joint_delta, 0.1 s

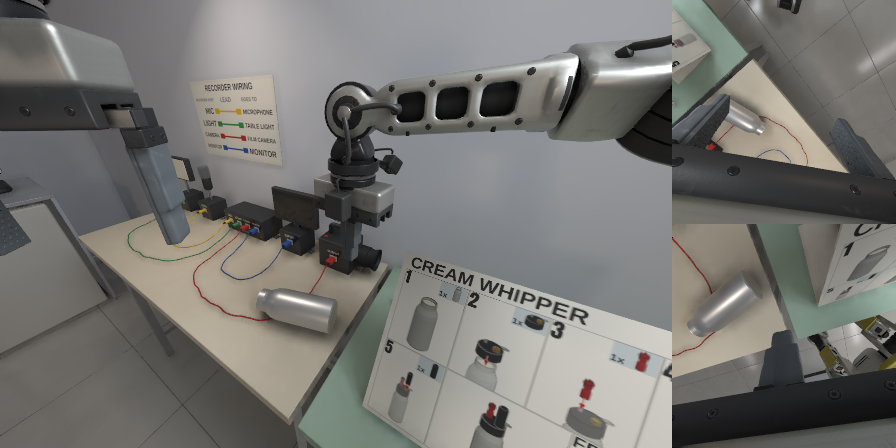R joints 125 23 -109 92 -59 85 -72, 434 -72 282, 0 0 -100, -71 -71 0, 0. L joints 153 41 -109 108 -40 100 -117, 302 159 413, 0 0 -100, 0 100 0, 110. Torso joints 477. Base. Camera 130 -11 499, 88 -11 -47, -12 -99 0

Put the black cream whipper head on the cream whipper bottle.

R500500500500500500501500 B500500500
